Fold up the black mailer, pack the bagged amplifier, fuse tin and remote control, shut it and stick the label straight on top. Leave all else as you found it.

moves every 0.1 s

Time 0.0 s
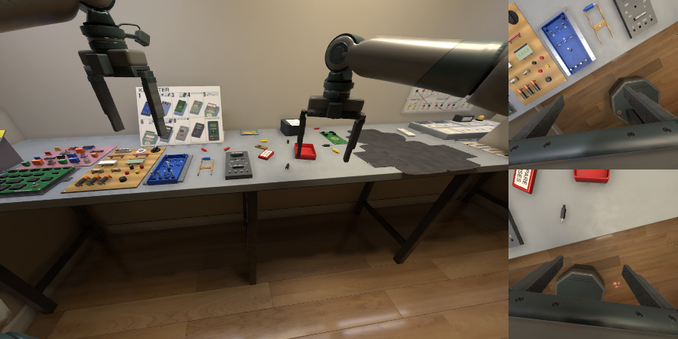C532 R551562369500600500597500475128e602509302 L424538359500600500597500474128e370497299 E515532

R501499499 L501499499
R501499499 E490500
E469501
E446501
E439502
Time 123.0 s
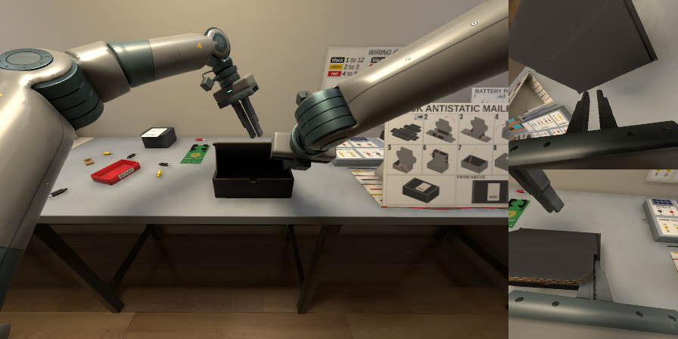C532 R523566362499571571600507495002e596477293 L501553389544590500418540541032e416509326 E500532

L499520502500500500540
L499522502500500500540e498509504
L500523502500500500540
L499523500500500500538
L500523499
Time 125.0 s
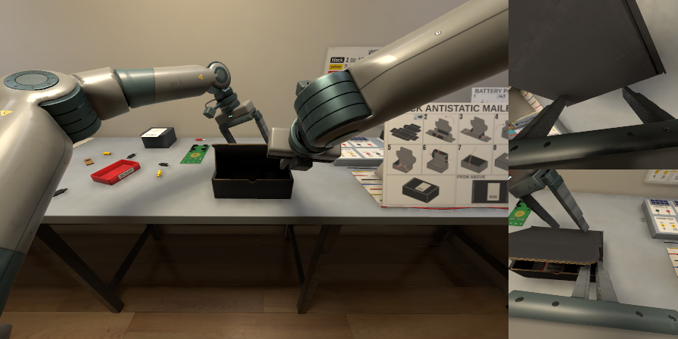C532 R519559352498571571600507495012e596475290 L501570388545590499418541540124e410516328 E500532

R450474467
R445474469e447475487
R446473471501500500500
R450469478504499498500
R457466487506498496500e462489492
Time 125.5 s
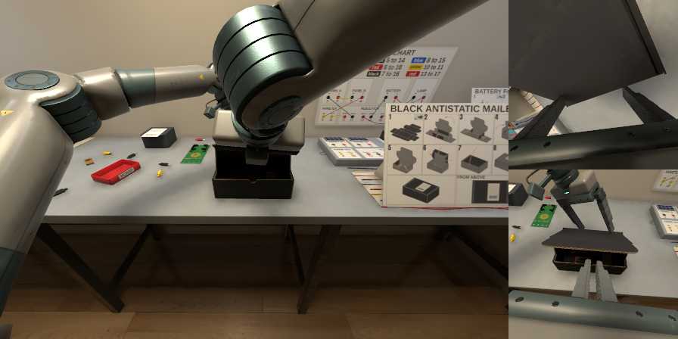C532 R498548341499569573600505496012e576465284 L501570388545589500418541540124e411516328 E500532

R470466500509496495500e476497502
R482470509509496495500e488502506
R492479510507497496500e495502505
R497489506504498498500e498501503
Re500501502
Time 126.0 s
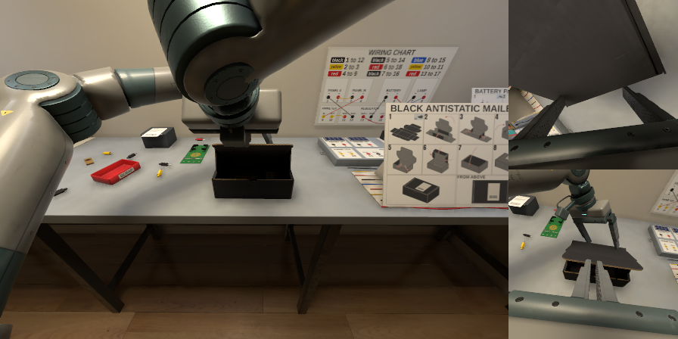C532 R491538343500562578600500500012e569463284 L501570388545589499418541540124e411516328 E500532

R501498500
hold
R501499499
hold
R500500500
R500505504
R500510509
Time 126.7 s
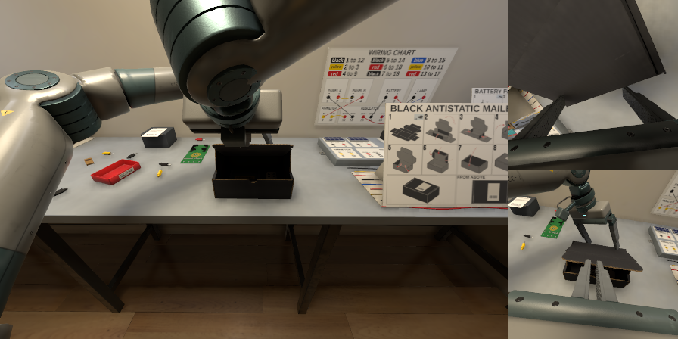C532 R491539344500562579600500500012e569464284 L501570388545590500418541540124e411516328 E500532

R501513511
R501513509
R501515504
R502520501
R502529500
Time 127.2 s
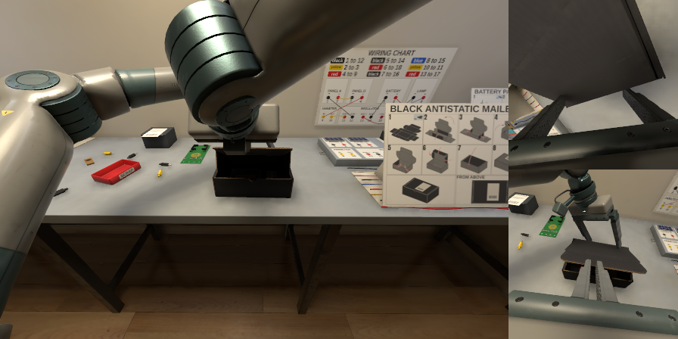C532 R491544346500561579600500500011e568466288 L501570389544590501418540541125e411516328 E500532

R501538502
R500541505e483512521
R501541510e483514522
R501535516
R501527520500500500500
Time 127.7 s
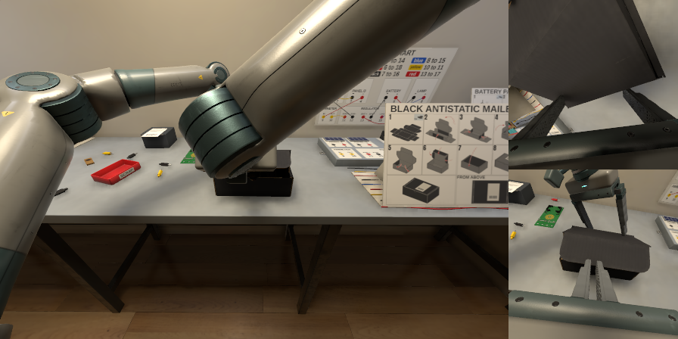C532 R491559346500562578600500500012e562469294 L501569389546589501419541542125e411516328 E500532

R501518521495500500500
R501512521489500500500
R502507520478500500500
R502503518470500500500 L501503497
R501500513475499501500
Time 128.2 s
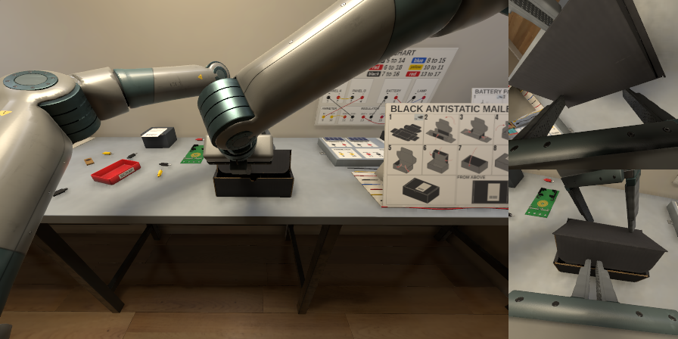C532 R492565354501577564600499499012e567476303 L501569389545589500419541541124e411516328 E500532

R500499507485499501500 L501503497
hold
R500499500
hold
hold
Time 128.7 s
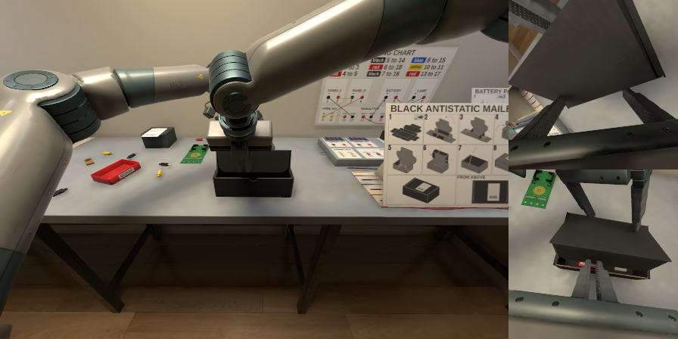C532 R491565356500585553600500500012e570479306 L501569388545589500418541541124e411516328 E500532

R501504500490500500500 L501506497
R501509500480500500500 L501510497
R501513500478500501500 L501514497
R501515499483500501500 L501517498
R500509494e500509508 L501516497
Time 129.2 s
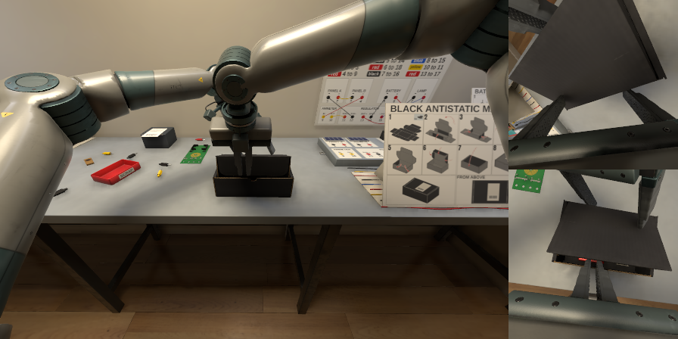C532 R491568355500594534600500500012e572486312 L501572389545589501419541542125e410517328 E500532

R501500488 L501515497
R506489483 L501516497
R511482482500500500500 L501516497
R515478492
R516479504
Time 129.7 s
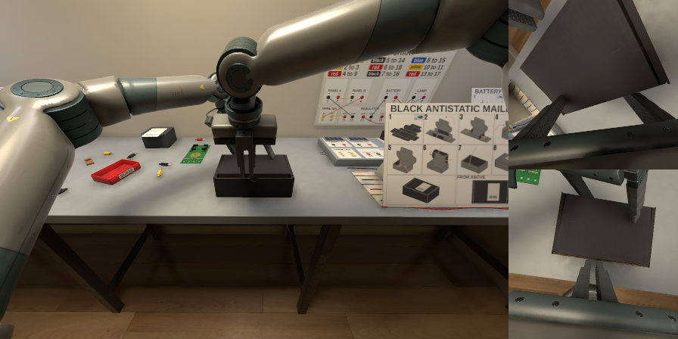C532 R494565350500595531600500500012e575484310 L501576388545589500419541541124e410519329 E500532

R515487520 L501500501
R514498530 L501493502
R510512527e502513512 L501479504
R507521517 L501466504
R503522506 L500461502
